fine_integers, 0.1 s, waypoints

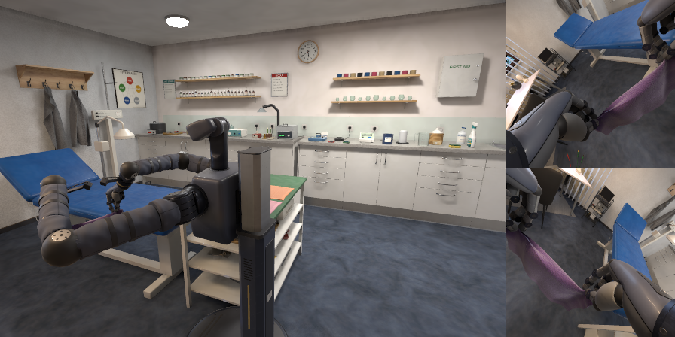R 510 161 171, 2 0 -100, 100 -4 2, 0, tips 15 47 121, 25 55 125, 1 52 124, -10 43 56, -22 42 51. L 547 358 171, 1 -1 -100, -94 34 -2, 0, tips 20 -46 122, 22 -61 127, 5 -45 120, -10 -42 56, -22 -42 51. Base. Camera -533 859 625, 44 -87 -24, -89 -45 -1
51018,16050,17146,22588,21662,188,0,1513,4715,12138,2456,5525,12533,111,5237,12405,-982,4282,5566,-2213,4227,5076,54708,35801,17130,-17979,25662,-206,0,2047,-4632,12240,2195,-6077,12666,505,-4469,11979,-1033,-4245,5608,-2174,-4170,5137,0,0,0

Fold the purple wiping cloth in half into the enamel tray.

50860,16112,17224,22562,21638,187,0,1936,7133,10743,2054,3926,11743,544,3948,11627,-1032,4274,5585,-2179,4230,5068,54458,35919,17197,-18089,25558,-199,9,1942,-7326,10746,1990,-3926,11788,499,-4124,11762,-1056,-4278,5590,-2121,-4164,5124,2051,-26,-228
